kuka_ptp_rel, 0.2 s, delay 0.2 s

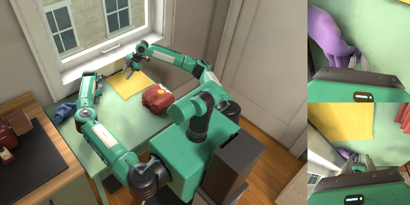R joints 79 33 -65 77 95 -77 -51, 737 -133 913, 17 53 -83, -98 4 -17, 40. L joints 88 5 -99 39 -84 82 -56, 789 71 775, 0 -1 -100, -100 0 0, 14. Torso joints 488. Base. Camera -249 470 1912, 51 -44 -74, -64 -77 1

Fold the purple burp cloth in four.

L: PTP_REL {A1 -0.19, A2 -0.66, A3 0.06, A4 -1.52, A5 0.07, A6 0.07, A7 -0.86}
L: GRIP(5.3)
